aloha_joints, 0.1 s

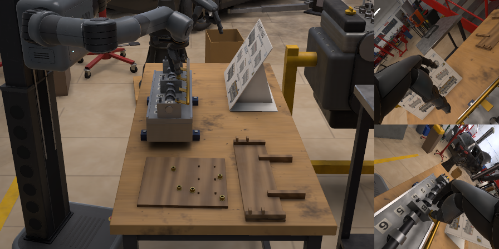R joints 86 48 -76 110 116 -54 -45, 459 70 203, 8 3 -100, -42 91 -1, 15, tips 12 30 123, 25 62 124, 6 62 125, -13 41 67. L joints 80 97 -70 134 74 -65 63, 539 238 315, 1 0 -100, -100 0 -1, 70, tips 17 13 122, 29 -105 124, 6 -43 74, -13 -40 66. Torso joints 675. Base. Camera 926 -1641 865, -21 87 -45, 97 24 0
[1.402, 1.700, -1.213, 2.333, 1.285, -1.134, 1.096, 0.73, 0.017, 0.013, 0.122, 0.029, -0.105, 0.124, 0.006, -0.043, 0.074, -0.013, -0.040, 0.066, 1.505, 0.836, -1.326, 1.914, 2.021, -0.951, -0.785, 0.16, 0.012, 0.030, 0.123, 0.025, 0.062, 0.124, 0.006, 0.062, 0.125, -0.013, 0.041, 0.067, 0.675, 0.000, 0.000, 0.000]

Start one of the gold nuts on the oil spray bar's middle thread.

[1.403, 1.701, -1.213, 2.336, 1.284, -1.135, 1.098, 0.73, 0.017, 0.013, 0.122, 0.029, -0.105, 0.124, 0.006, -0.044, 0.074, -0.013, -0.040, 0.066, 1.489, 0.822, -1.280, 1.850, 2.091, -1.020, -0.873, 0.29, 0.009, 0.023, 0.123, 0.025, 0.066, 0.124, 0.006, 0.066, 0.125, -0.014, 0.041, 0.067, 0.676, 0.000, 0.000, 0.000]
